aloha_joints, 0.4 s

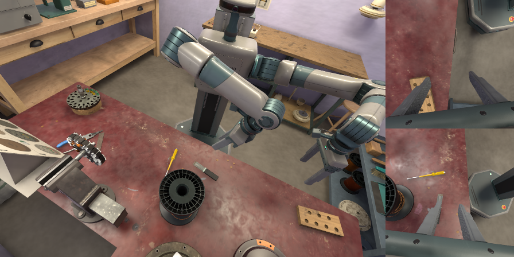R joints 118 -8 -112 73 -53 100 5, 540 64 183, -16 -37 -91, -92 39 0, 42. L joints 120 67 -111 107 -77 93 -53, 536 440 148, 0 0 -100, -100 1 0, 96. Torso joints 544. Base. Camera 994 -16 747, -66 -5 -75, -22 97 13
[2.090, 1.162, -1.943, 1.864, -1.352, 1.616, -0.917, 0.75, 2.060, -0.144, -1.953, 1.278, -0.927, 1.742, 0.081, 0.33, 0.544, 0.000, 0.000, 0.000]

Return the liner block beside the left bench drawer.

done
